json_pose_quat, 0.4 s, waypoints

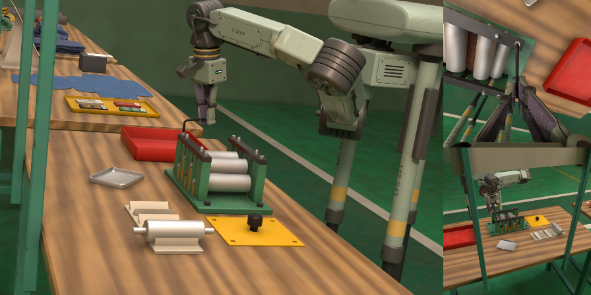R 558 -62 154, -18 -6 -98, 29 -96 0, 3. Base. Camera 1219 1563 474, -39 -90 -22, -92 37 13
{"arm": {"position": [0.558, -0.062, 0.154], "rotation": [0.016, 0.985, 0.145, -0.095], "gripper": 0.003}, "base": [0.000, 0.000, 0.000]}

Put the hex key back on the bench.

{"arm": {"position": [0.558, -0.062, 0.162], "rotation": [0.015, 0.986, 0.141, -0.092], "gripper": 0.000}}
